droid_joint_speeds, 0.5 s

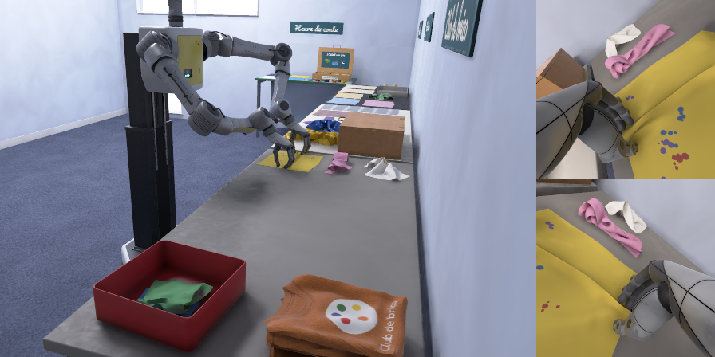R joints 47 26 -82 100 11 -79 93, 583 -6 17, 1 0 -100, 100 -1 1, 26, tips 15 26 134, 24 69 135, 6 66 135, -11 67 131. L joints 71 55 -123 108 4 -48 125, 587 231 16, 1 0 -100, -100 2 -1, 24, tips 14 -26 134, 25 -66 135, 7 -66 135, -12 -63 132. Torso joints 781. Base. Camera 1127 -1769 586, -31 89 -33, 94 34 3

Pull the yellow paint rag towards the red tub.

[0.00, 0.00, 0.00, 0.00, 0.00, 0.00, 0.00, 0.92, 0.002, 0.013, 0.000, 0.000, -0.013, 0.000, 0.000, -0.016, 0.000, 0.000, -0.016, 0.000, 0.00, 0.00, 0.00, 0.00, 0.00, 0.00, 0.00, 0.95, 0.002, -0.013, 0.001, 0.000, 0.017, 0.000, 0.000, 0.016, 0.000, 0.000, 0.016, -0.001, 0.000, 0.000, 0.000, 0.000]
